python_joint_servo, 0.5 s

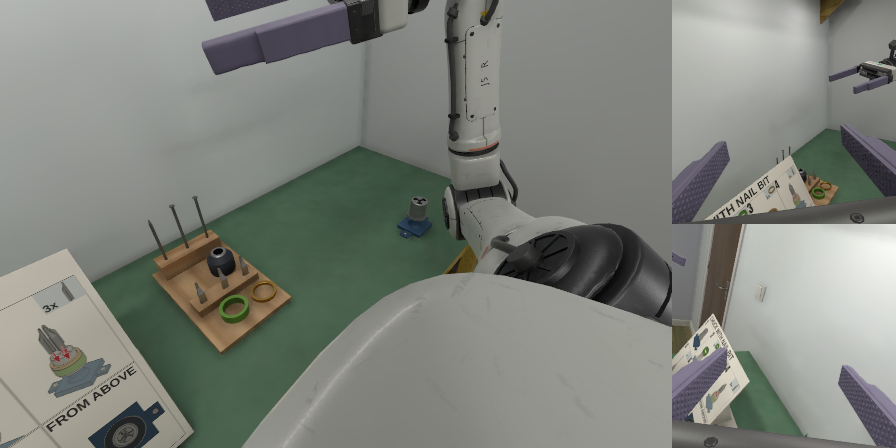R joints 33 58 37 117 -72 89 -15, 402 -319 476, 70 68 -21, 72 -68 18, 128. L joints 37 47 21 129 -70 75 2, 381 177 472, 45 -89 -7, -88 -46 10, 128. Torso joints 377. Base. Head -58 38. Camera 116 -73 519, 42 -66 -62, -85 -53 0
right.servo_j([0.573, 1.015, 0.640, 2.050, -1.256, 1.547, -0.258])
right.gripper.move(0.128)
left.servo_j([0.642, 0.815, 0.365, 2.251, -1.223, 1.303, 0.043])
left.gripper.move(0.128)
torso.move(0.377)
base.move(0.000, 0.000, 0.000)
head.move(-1.009, 0.668)

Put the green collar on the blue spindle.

right.servo_j([0.786, 1.023, 0.242, 2.023, -1.357, 1.536, -0.031])
left.servo_j([0.637, 0.813, 0.367, 2.252, -1.223, 1.304, 0.041])
torso.move(0.379)
